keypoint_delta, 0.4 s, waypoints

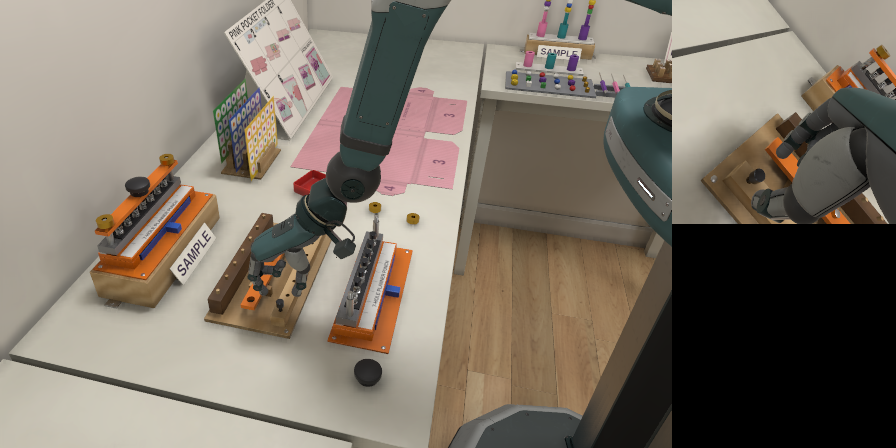R -89 613 636, 0 100 0, -100 0 5, 22, tips 15 21 125, 15 73 126, 6 44 74. Base. Camera 1486, 0 60 80, 100 0 0

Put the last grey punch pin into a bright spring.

R499511497492500500508500499t500506500i500495500m500500500 B499500500
